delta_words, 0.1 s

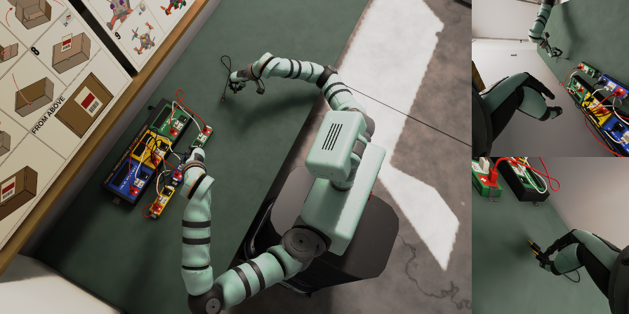R 99 1275 805, -1 100 1, -97 -1 23, 0, tips 14 30 104, 17 49 105, 5 37 53. L -70 1041 409, -56 77 30, -47 0 -88, 10, tips 12 -24 104, 12 -56 106, 6 -37 62. Base. Camera 1333, 7 93 37, 100 -8 0

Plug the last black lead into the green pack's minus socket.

R right 43 down 4 near 23 tipnear 1 cw 7 tipright 1 close 1t505516494i499485494m500500500 L right 0 close 1t500501500i500500500m500500499 B500500500
